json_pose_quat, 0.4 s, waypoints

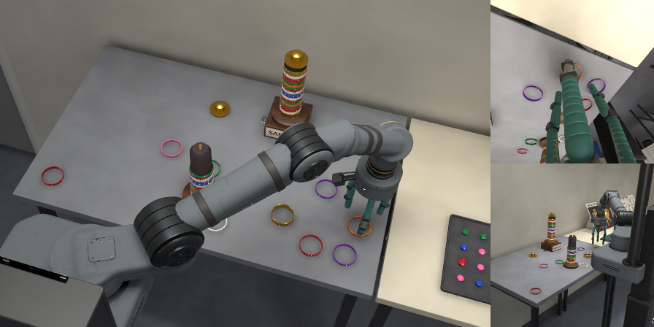R 480 -491 60, 0 1 -100, -44 -90 -1, 76. Base. Camera -396 -417 1388, 57 15 -81, 29 -96 3
{"arm": {"position": [0.480, -0.491, 0.060], "rotation": [0.007, -0.974, 0.227, 0.004], "gripper": 0.076}, "base": [0.000, 0.000, 0.000]}

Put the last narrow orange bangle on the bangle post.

{"arm": {"position": [0.481, -0.492, 0.024], "rotation": [0.002, -0.974, 0.227, 0.000]}}
